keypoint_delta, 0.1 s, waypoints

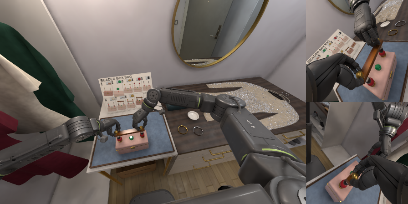R -63 488 296, 4 100 -8, -89 0 -46, 15, tips 13 26 104, 20 54 105, 5 53 105, -8 34 54, -18 33 49. L -194 488 267, 9 100 -3, -32 0 -95, 17, tips 12 -24 104, 20 -54 105, 5 -54 104, -8 -34 55, -18 -33 49. Base. Camera 1539, 0 71 71, 100 0 0

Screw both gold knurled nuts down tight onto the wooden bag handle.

R502500500485500488506500511t501513496i499494498m500495498r500500498l501500498 L501501502501499514497500480t502488497i500505499m500504499r500500497l500500497 B500500500
